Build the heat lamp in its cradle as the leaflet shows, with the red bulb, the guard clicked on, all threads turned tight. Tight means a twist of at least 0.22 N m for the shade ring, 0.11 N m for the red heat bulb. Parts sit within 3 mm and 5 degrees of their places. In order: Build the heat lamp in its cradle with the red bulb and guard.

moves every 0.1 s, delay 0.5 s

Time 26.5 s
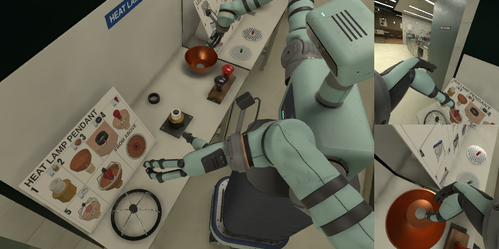C556 R533705508442579480554556562036t513515605i518564605m503563605e606617487 L493605307433553552567513574081t513510603i518411604m503411605e578597240

R497512499500509500500
hold
hold
hold
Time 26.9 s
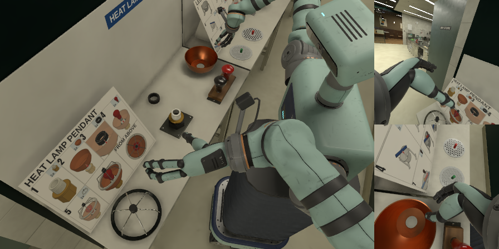C556 R543706509438579497570556545036t513515605i518564605m503563605e608612484 L494605307433553552567513574081t513510603i518411604m503411605e578597240

R501498499
hold
R500498499
R501497499
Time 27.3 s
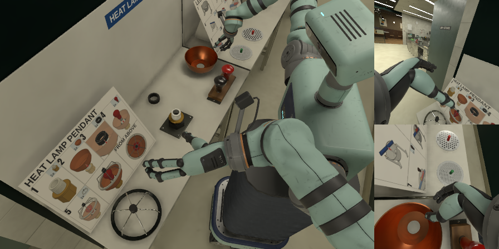C556 R542709509438579502573556539036t513515605i518564605m503563605e607615486 L493605307433553552567513573081t513510603i518411604m503411605e578597240

hold
hold
R500500499t500502500m500499500
R497510499t500505500i500495500m500495500
R494520500500500499500
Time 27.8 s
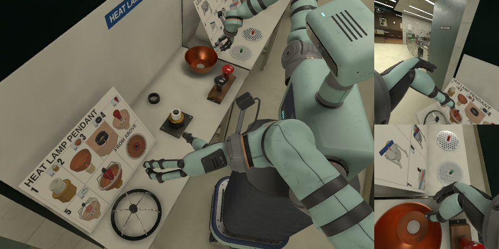C556 R542709509438579502573556539036t513515605i518564605m503563605e607615486 L493605307433553552567513573081t513510603i518411604m503411605e578597240

R492522501t500501500i500500501m500499500
R493521500t500505499i500498500m500499500
R495516499t500502500i500498500m500498500
R497510499t500504500i500493500m500495500
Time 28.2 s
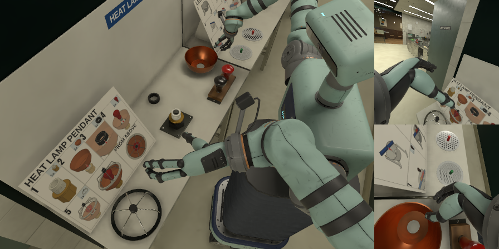C556 R542710509438579502573556539035t513516605i518564605m503563605e606617487 L493605307433553552567513573081t513510603i518411604m503411605e578597240

R499504498t500503500m500495500
Rt500504500i500494500m500495500
Rt500504500i500493500m500495500
Ri500493500m500495500
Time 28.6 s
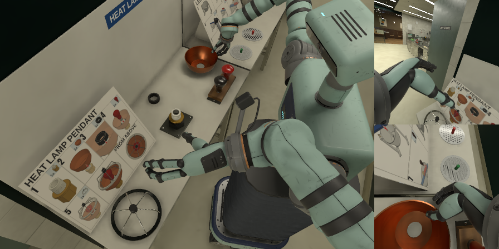C556 R539720509439580501574555539027t513520604i518560606m504560605e603626490 L493605307433553552567513573081t513510603i518411604m503411605e578597240

Rt500504500i500493500m500495500
Rt500504500i500493499m500495500
Rt500504500i500494499m500494500
Rt500504500m500494500
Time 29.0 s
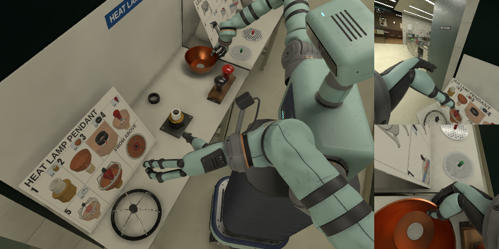C556 R538722509439579501573555539017t513524604i518553606m504554605e602628490 L493605307433553552567513573081t513510603i518411604m503411605e578597240

Rt500504500i500499500m500495500
Rt500503499i500497499m500499499
Rt500508497i499493497m500498498
Rt501513495i499490496m500496497
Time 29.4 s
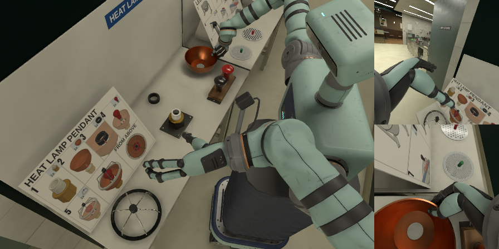C556 R538722509439579502573555539005t513529604i518545606m504548606e602628490 L493605307433553552567513573081t513510603i518411604m503411605e578597240

Rt501513495i499490496
Ri499490496
Rm501495498
hold
hold
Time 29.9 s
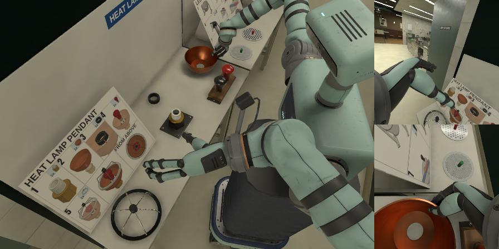C556 R538722509439579502574555539000t513531604i518543605m503544605e602628490 L493605307433553552567513573081t513510603i518411604m503411605e578597240

hold
hold
R501497500
hold
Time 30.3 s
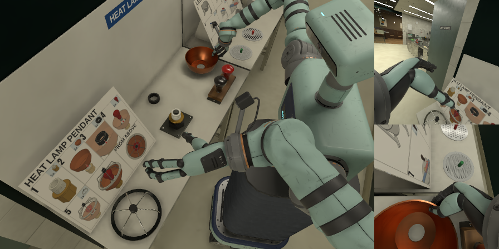C556 R538722509439580502574555539000t513532604i518542605m504544605e602628490 L493605307433553552567513573081t513510603i518411604m503411605e578597240

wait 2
R501492499
R501486498
R501480498
R501475499
R501472499
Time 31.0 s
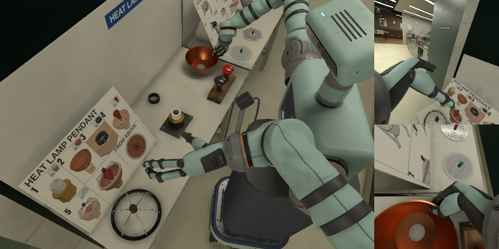C556 R538722509439580502574555539000t513532604i518542605m504544605e602628490 L493605307433553552567513573081t513510603i518411604m503411605e578597240

R501474499t503513496
R500483499
R500493499499500501500
hold
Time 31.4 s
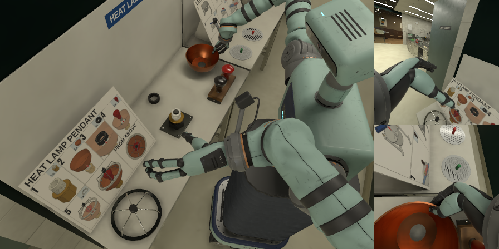C556 R538715509439580502574555539000t512531604i518542605m504544606e604623489 L493605307433553552567513573081t513510603i518411604m503411605e578597240

hold
hold
hold
R494488487499495501500
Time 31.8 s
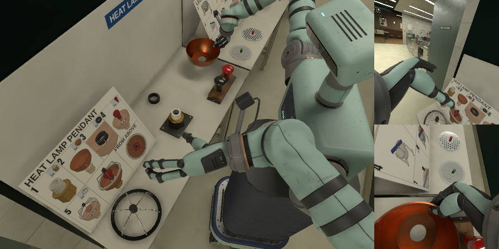C556 R538708509439579502573555539000t513532604i518542605m504545606e605618487 L493605307433553552567513573081t513510603i518411604m503411605e578597240

R487478474499490500500
R483472467500488500500
R480471464500487500500
R479472463499486500500
R478475462498486500500
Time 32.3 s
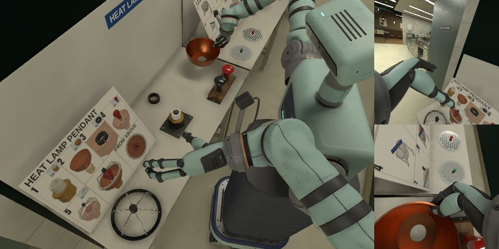C556 R537708509439579501573556540000t513532604i518542605m504545606e606617487 L493605307433553552567513573081t513510603i518411604m503411605e578597240

R477482459499486500500
R476489457499486501500t504513495i499492497m500494496
R476495457499487501500e474527508
R476499457499487500500e468528506
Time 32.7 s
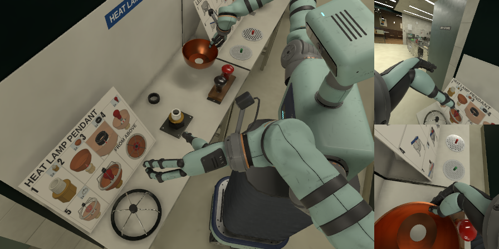C556 R529697494441580490565555552000t513532604i518542605m504545606e605616487 L493605307433553552567513574081t513510603i518411604m503411605e578597240

R476501456499487500500
R476502456499487500500
R476502456499487500500
R477502456499487501500
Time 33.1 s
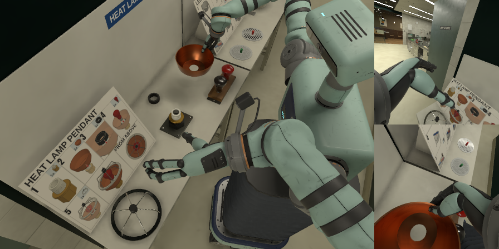C556 R519691476445580477553555564000t513532604i518542605m504545605e597626490 L493605307433553552567513574081t513510603i518411604m503411605e578597240

R477502456499487501500
R477502457499488500500
R479502460499489500500
R482503465499490500500
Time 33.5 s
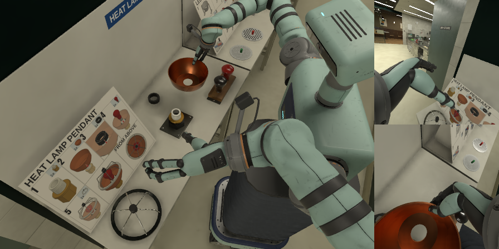C556 R508692457451581466540555574000t513532604i518542605m504545605e580639490 L493605307433553552567513574081t513510603i518411604m503411605e578596240

R487506476499492500500
R493508487499494501500
R498505495
hold
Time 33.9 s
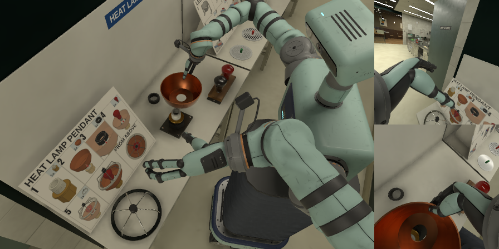C556 R497694437459581458526555580000t513532604i518542605m504545605e562646484 L493605307433553552566513574081t513510603i518411604m503411605e578596240

hold
hold
hold
hold
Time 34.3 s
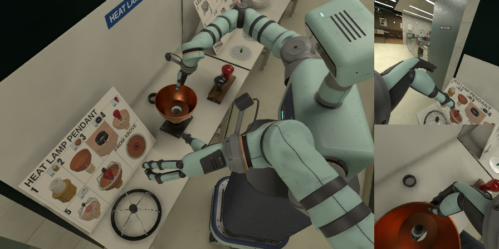C556 R492698428464581453517555582000t513532604i518542605m504545605e556649480 L493605307433553552567513574081t513510603i518411604m503411605e578597240

hold
hold
R502499501
hold
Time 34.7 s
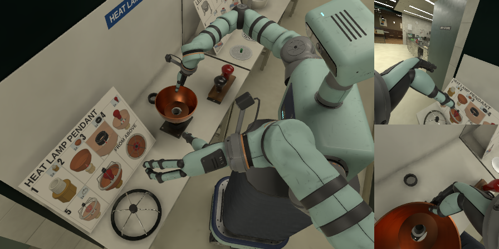C556 R492698428464581453517555582000t513532604i518542605m504545605e556649481 L493605307433553552567513573081t513510603i518411604m503411605e578597240

R501498500
hold
R500498500
R499500501
R499502502
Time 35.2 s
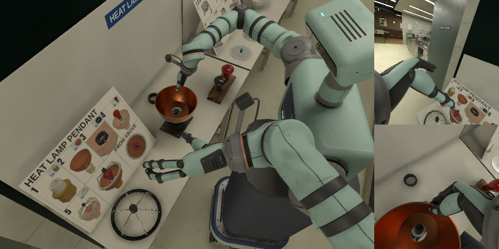C556 R492698428464581453517555582000t513532604i518542605m504545605e556649481 L493605307433553552567513573081t513510603i518411604m503411605e578597240

R500503501
R501504500
R501505500
R501506500
R502508500
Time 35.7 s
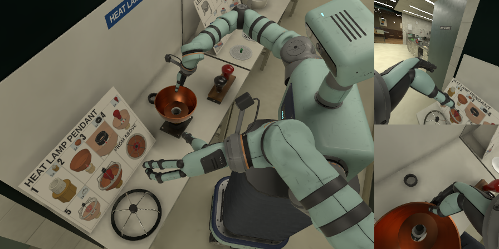C556 R492699428464581453517555582000t513532604i518542605m504545605e556649481 L493605307433553552567513573081t513510603i518411604m503411605e578597240

R502510500
R501511500
R501510500
R501507500
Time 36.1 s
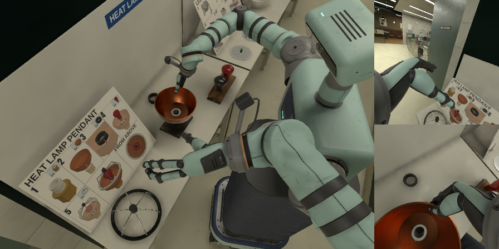C556 R491701429464580453517555582000t513532604i518542605m504545605e556651480 L493605307433553552567513573081t513510603i518411604m503411605e578597240

R501503500
hold
hold
Rm499494498
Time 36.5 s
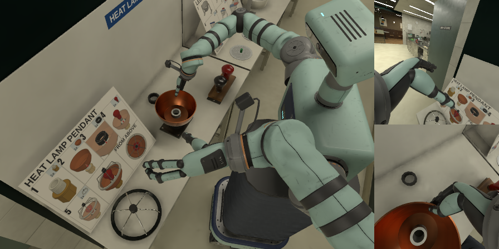C556 R491707429464581453517555582000t513532604i518542605m504545605e556654480 L493605307433553552567513573081t513510603i518411604m503411605e578597240

hold
R501498500500500499500t502507498i499496498m500497499
Rt501500500i500499500m501500499
Rt500499500i500501500m501501499
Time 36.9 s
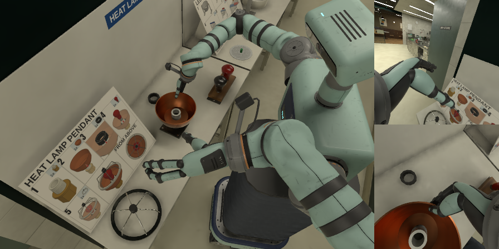C556 R491709429464580453517555582000t513532604i518542605m504545605e556654480 L493605307433553552567513573081t513510603i518411604m503411605e578597240

Rt500498500i500501500m500502500
Rt500498500i500503500m501502500
Rt500498500i500504500m501503500
Rt500492500i501516499m500509500
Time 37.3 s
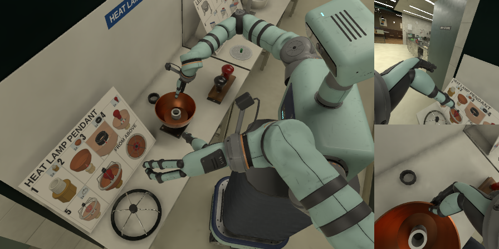C556 R491709429464581453517555582000t513531604i518543605m504545605e556654480 L493605307433553552567513573081t513510603i518411604m503411605e578597240

Rt500491500i501521498m499510500
Rt500494500i500516498
Ri500506500
hold
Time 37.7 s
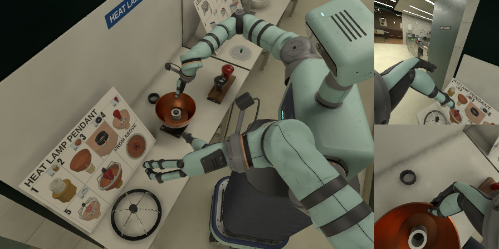C556 R491708429464581453517555582004t513528604i518543606m505548605e556654480 L493605307433553552567513573081t513510603i518411604m503411605e578597240

Ri500497501m500501500
hold
hold
R503483502t500494500i500505500m500505500
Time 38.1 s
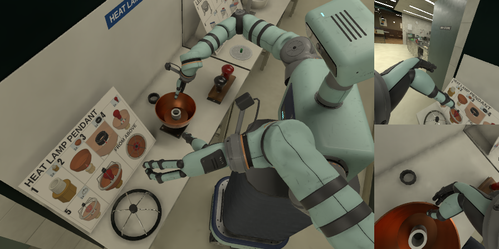C556 R491708429464581453517555582025t513521604i518561605m504557605e556654480 L493605307433553552567513573081t513510603i518411604m503411605e578597240

R503468505502499500500t500489500i500511500m500511500
R494464508507496496500t500484500i500516500m500516500
R482467509512494492500t500482500i500518500m500518500
R467481512514493490500
R457497515515493491500
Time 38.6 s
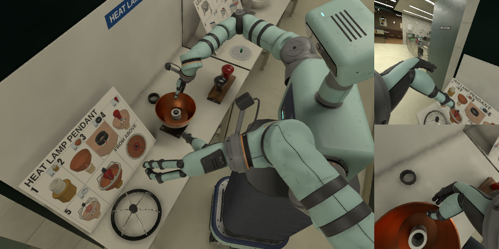C556 R492708429465581453517555582025t513521604i518558606m504558605e556653480 L493605307433553552567513573081t513510603i518411604m503411605e578597240

R456513516516493491500
R461526514516493492500
R468535511516492493500e469507460
R475540509516492494500e472512458
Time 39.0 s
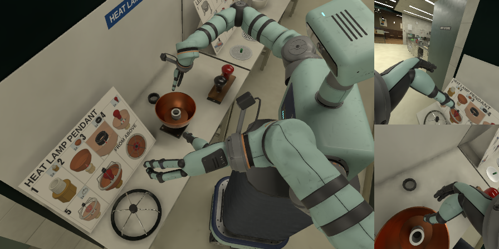C556 R487694433474588461515543589061t513503605i518577606m504576605e548641475 L494605307432553552566513574081t513510603i518411604m503411605e578596240

R484537505515494495500e479517462
R493532502512495497500e486516471
R498519501507497499500e494509484
hold
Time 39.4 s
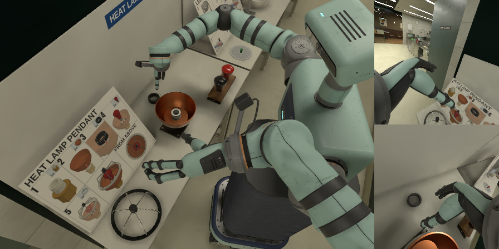C556 R469702440491598481510520597070t513498605i518580606m504580605e533641459 L493605307433553552566513574081t513510603i518411604m503411605e579597240

hold
R502500500
hold
hold
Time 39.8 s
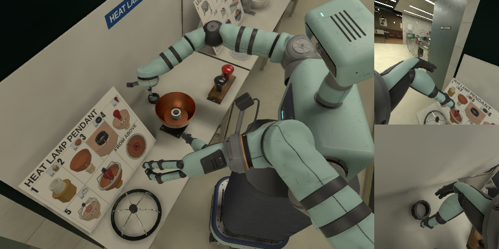C556 R462717442500600499502501600070t513498605i518580606m504580605e526646446 L493605307433553552567513574081t513510603i518411604m503411605e579597240

R501509501t500503500i500499500m500497500
R502519502m500499500
R502520502t500510501i499495501m500496500
R502518501t500503500i500497500m500496500
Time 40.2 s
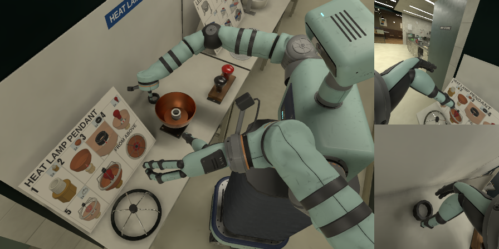C556 R462718442500600500502500600070t513498605i518580606m504580605e526646446 L493605307433553552567513573081t513510603i518411604m503411605e579597240

R502514501t500504499m500495500
R502509501t500502499m500495500
R502503501t500503500i500498499m500495500
Rt500505500m500495500
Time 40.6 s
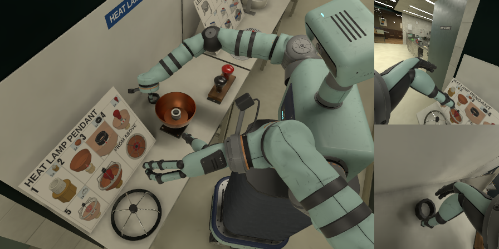C556 R462724443500600500502500600066t513501605i518579606m504579605e526651445 L493605307433553552567513574081t513510603i518411604m503411605e579597240

Rt500505500i500496500m500495500
Rt499500500i500495500m499500500
Ri500495500
Ri500495500
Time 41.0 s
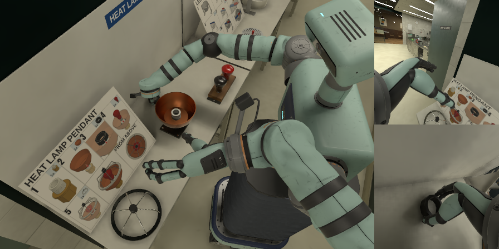C556 R463730443500600500502500600056t513506604i518576606m504573605e526654444 L493605307433553552567513574081t513510603i518411604m503411605e579597240

Rt500507500i500497500m501498500
Rt501516499i500493500m501495500
Rt502524497i499488499m501492499
Rt502523496i499487498
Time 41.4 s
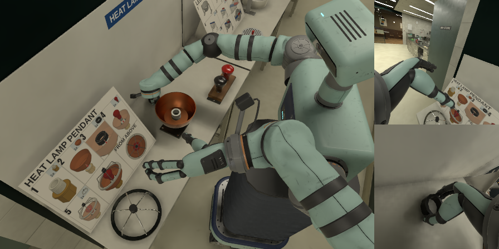C556 R463730443500600500502500600052t513507604i518571605m503571605e526654444 L493605307433553552567513573081t513510603i518411604m503411605e579597240

Rt502523496i499485498m500491498
hold
R501498500
R501493500
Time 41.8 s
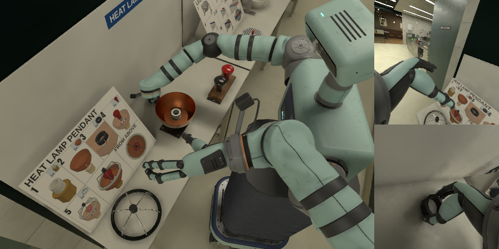C556 R463730443500600500502500600048t513510605i518571605m503570605e526654444 L493605307433553552567513574081t513510603i518411604m503411605e579597240

R501487500
R501479501
R501473501
R501471501
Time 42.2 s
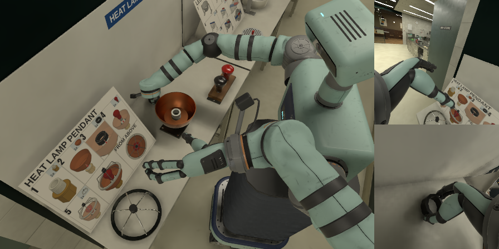C556 R463730443500600500502500600047t513510605i518570605m503570605e526654444 L493605307433553552567513573081t513510603i518411604m503411605e579597240

R502474500
R502483500
hold
hold
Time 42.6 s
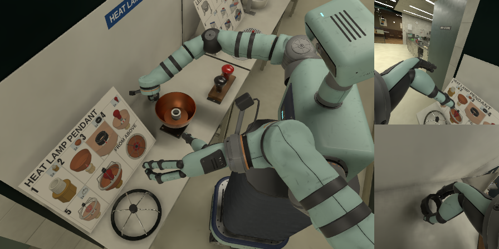C556 R463722443499600500502500600047t513510605i518570605m503570605e526648446 L493605307433553552567513573081t513510603i518411604m503411605e579597240

hold
hold
R506483495499494500500
R510466489499488500500
